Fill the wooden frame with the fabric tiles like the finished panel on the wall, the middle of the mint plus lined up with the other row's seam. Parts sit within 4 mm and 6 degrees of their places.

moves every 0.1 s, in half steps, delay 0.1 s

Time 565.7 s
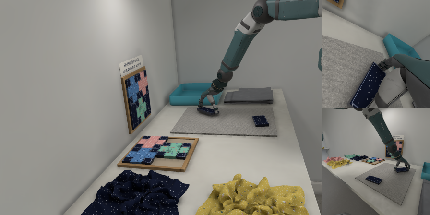C518 R549622601496600500447498585096t515481619i521611622m504611623e601500532

R471472427498490501500
R461486407498486501500
R458494398498484501500
R456498395498484501500
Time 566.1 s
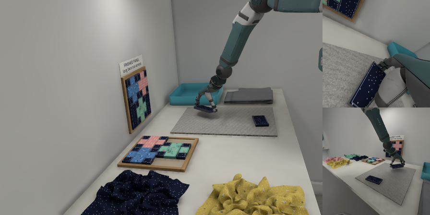C518 R543617585495600500440498580096t516481619i521611622m505611623e596491526

R456500395498484501500
R454502394497482500500
R454500394497482500500t499502501m500497501
R454500394498482501500
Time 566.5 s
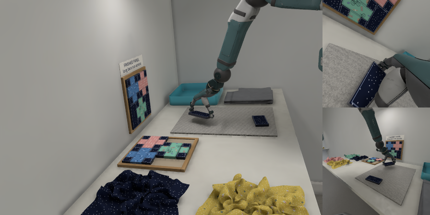C518 R534617564495600498431498572096t516481619i521611622m505611623e589487517

R456500392498482501500
R454500394498480501500
R454500394498480501500
R456500392498480501500
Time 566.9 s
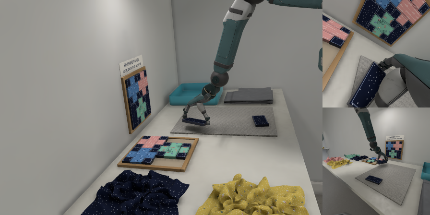C518 R526617542495600497422498562096t516481619i521611622m504610623e582485507

R456500392498480501500
R456500392498480501500
R454500394497480500500
R454500394497480500500
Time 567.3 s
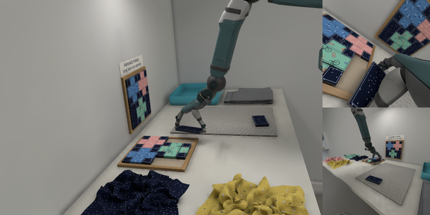C518 R517617521494600495414497550096t516481619i521611622m504610623e576484496

R456500392498480501500
R464500414498484501500
R480500453
R495500486500498500500
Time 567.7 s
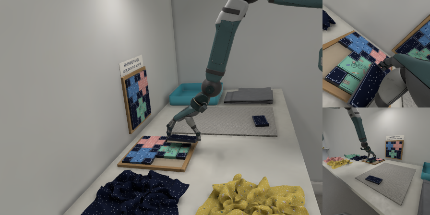C518 R509617502495600494408498539096t516481619i521611622m504610623e573484487

hold
R502500499500500500500
R490500477500496500500
R474500437498488501500
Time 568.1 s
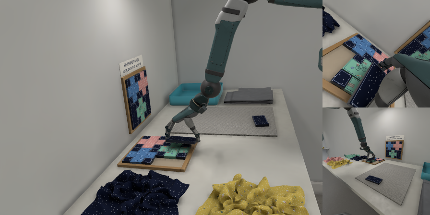C518 R509617501495600494408498539096t516481619i521611622m504610623e572484486

R461500407498482501500
R457500397500480500500
R459506402498482501500
R466516413498484501500
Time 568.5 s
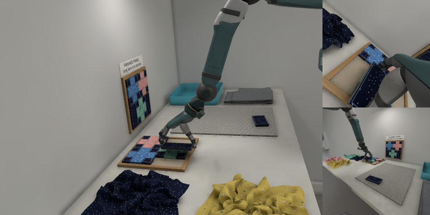C518 R501617483496600493404498527096t516481619i521611622m504610623e569487475

R476528436498488501500
R487538464
R495534486
R499518496
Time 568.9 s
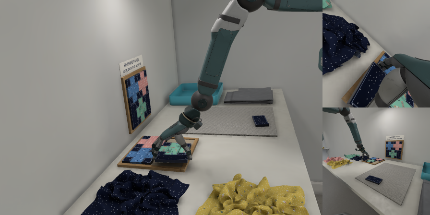C518 R497623472496600492402497521096t516481619i521611622m504610623e567494471

R500506500497502500500t499501500i500498500m500499500
R500500500497504500500t499500500i500501500m500499500
R501500502494508502500t500501500i500500501
R501500504490514504500m500499500
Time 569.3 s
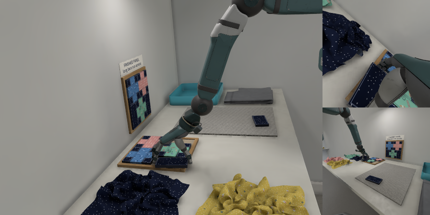C518 R497625472495599490403498523096t515481619i521612622m504611623e567494471

R501500504490514504500
R503500503493510504500i500499500
R501500502496506501500i500500499
Ri500499500m500498501
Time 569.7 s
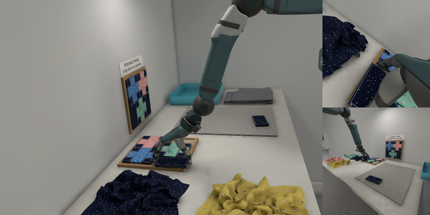C518 R497625472492598485405497531096t516481619i521611622m504611623e567495471

Rt500501501
Ri500496502
Rt500503501i500495502m500498500
R501500504t499504501i500495502m500497500
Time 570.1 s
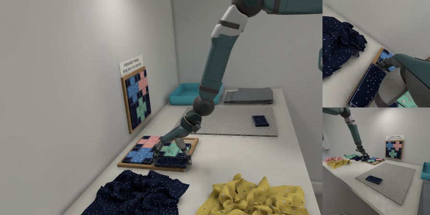C518 R497625472492598484405497531096t516481619i521610622m504611623e567495471

R505500512500502500500t499503501
R507500517500504500500t499502501i500497502
R506500516
R502502511500500497500
